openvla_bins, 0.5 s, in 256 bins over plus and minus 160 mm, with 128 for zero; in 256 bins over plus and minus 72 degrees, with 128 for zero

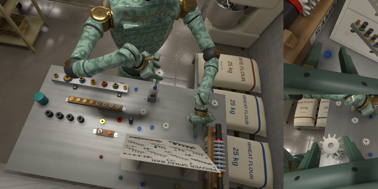R 81 -104 834, 65 22 73, 14 91 -40, 55. L 321 216 985, 5 93 36, -99 10 -11, 38. Base. Camera 1029, 6 -41 -91

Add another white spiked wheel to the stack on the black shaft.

128 131 136 128 128 128 104 127 134 139 128 128 128 89 128 128 128
